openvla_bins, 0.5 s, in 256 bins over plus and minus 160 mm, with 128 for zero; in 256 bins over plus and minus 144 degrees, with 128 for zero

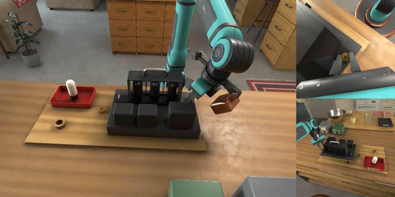R 153 -3 702, -31 49 81, 68 -48 55, 23. Base. Camera 547, 2 -74 -68

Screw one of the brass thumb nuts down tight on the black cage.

128 129 128 128 128 128 80 128 128 128
